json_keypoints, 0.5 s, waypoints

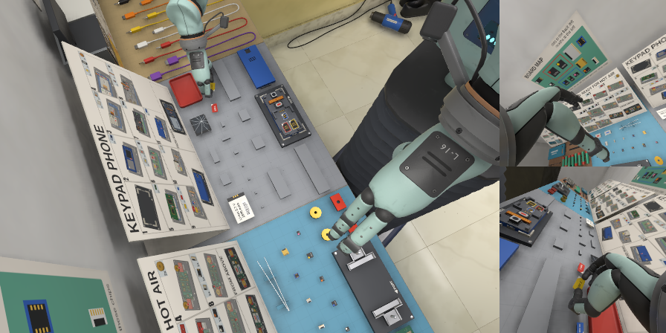R 342 -487 23, -11 11 -99, 71 71 0, 10, tips 14 22 90, 15 55 91, 6 36 60. L 471 -29 463, 0 0 -100, -100 0 0, 81, tips 13 10 103, 18 -89 104, 3 -90 105. Base. Camera 614 -52 799, -23 -25 -94, -71 70 -1
{"right": {"points": [355.6, -500.9, 141.4, 331.1, -498.0, 23.0, 352.6, -476.4, 23.0], "thumb": [14.4, 22.4, 90.3], "index": [14.6, 54.7, 91.2], "middle": [5.6, 36.3, 60.2]}, "left": {"points": [471.4, -28.6, 582.6, 420.7, -28.7, 462.8, 521.3, -28.6, 462.4], "thumb": [12.7, 10.3, 103.3], "index": [17.8, -89.0, 104.3], "middle": [3.4, -89.5, 105.2]}, "base": [0.0, 0.0, 0.000]}

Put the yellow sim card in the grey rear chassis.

{"right": {"points": [345.0, -498.8, 142.2, 322.5, -490.2, 23.6, 348.3, -474.4, 23.7], "thumb": [14.5, 21.9, 90.0], "index": [14.5, 54.3, 91.0], "middle": [5.6, 36.2, 60.1]}, "left": {"points": [471.2, -28.5, 582.7, 420.5, -28.6, 462.8, 521.1, -28.5, 462.5]}}
